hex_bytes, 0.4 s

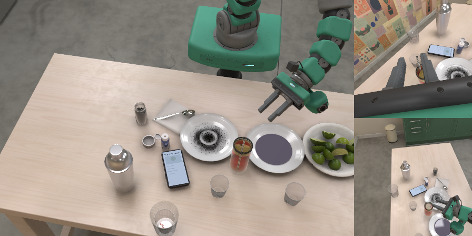R 263 927 701, -73 42 -55, -60 -1 80, 30. Camera 2153, 0 80 59, 100 0 0

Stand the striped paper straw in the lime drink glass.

done
